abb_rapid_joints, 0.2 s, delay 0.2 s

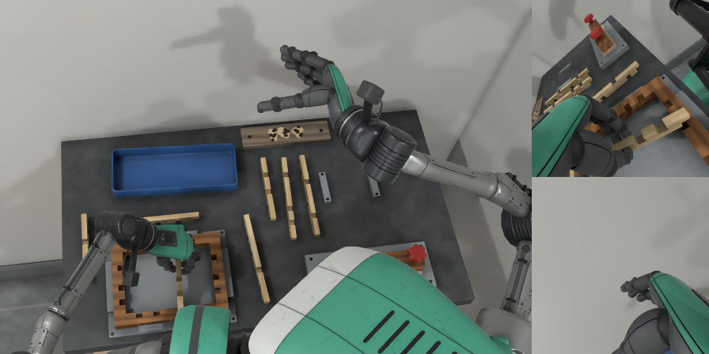R joints 103 24 -58 113 -127 72 -43, 437 125 608, 23 94 -25, 97 -25 -7, 96, tips 15 -12 123, 21 106 124, 4 106 125, -13 107 122, -28 104 102. L joints -16 63 6 116 94 -69 -64, 334 287 67, -2 -1 -100, -21 98 -1, 8, tips 15 -36 125, 24 -58 126, 6 -60 125, -10 -43 56, -22 -42 51. Torso joints 301. Base. Camera -225 154 1459, 50 -2 -87, 7 -100 6
T_ROB_R: MoveAbsJ [103.1,24.2,-57.5,112.9,-127.1,71.6,-43.1], vmax, fine, tool0;
T_ROB_R: g_MoveTo 96.0;
T_ROB_R: Set_thumb [15.0,-12.0,123.1];
T_ROB_R: Set_index [21.1,105.6,124.2];
T_ROB_R: Set_middle [4.0,106.3,125.3];
T_ROB_R: Set_ring [-12.5,106.7,121.6];
T_ROB_R: Set_little [-28.1,104.4,102.2];
T_ROB_L: MoveAbsJ [-15.9,63.3,5.7,115.6,94.2,-69.4,-64.1], vmax, fine, tool0;
T_ROB_L: g_MoveTo 7.8;
T_ROB_L: Set_thumb [15.2,-36.1,124.6];
T_ROB_L: Set_index [23.7,-58.2,126.1];
T_ROB_L: Set_middle [6.4,-59.6,124.8];
T_ROB_L: Set_ring [-10.1,-43.1,55.7];
T_ROB_L: Set_little [-22.2,-42.1,50.5];
Set_torso [300.7];
Set_base [0.0,0.0,0.0];

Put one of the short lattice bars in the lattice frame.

T_ROB_R: MoveAbsJ [103.1,24.2,-57.5,113.0,-127.1,71.7,-43.1], vmax, fine, tool0;
T_ROB_R: Set_thumb [14.9,-12.0,123.1];
T_ROB_L: MoveAbsJ [-8.1,61.9,-2.0,108.9,96.0,-71.8,-62.3], vmax, fine, tool0;
T_ROB_L: g_MoveTo 0.0;
T_ROB_L: Set_thumb [17.2,-46.1,121.6];
T_ROB_L: Set_index [22.3,-51.1,123.9];
T_ROB_L: Set_middle [6.1,-56.7,123.8];
T_ROB_L: Set_ring [-10.2,-43.3,55.6];
T_ROB_L: Set_little [-21.8,-42.1,50.4];
